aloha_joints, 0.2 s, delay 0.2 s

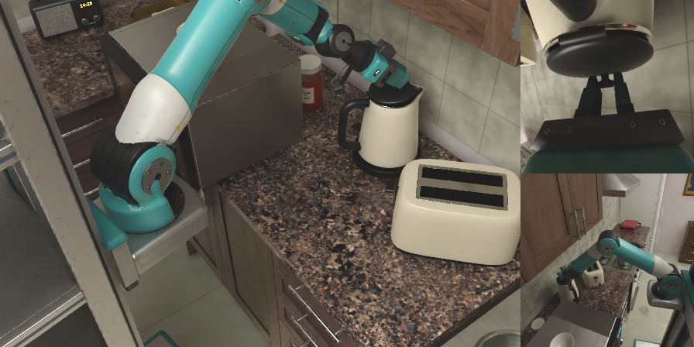R joints -7 52 89 32 -5 32, 877 -166 241, 65 -46 -61, 58 82 0, 22. Torso joints 774. Camera -61 -791 1014, 46 56 -69, 72 -69 -8
[-0.119, 0.899, 1.557, 0.561, -0.082, 0.551, 0.23, 0.774]

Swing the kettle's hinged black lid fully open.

[-0.210, 0.834, 1.719, 0.733, -0.248, 0.685, 0.20, 0.774]
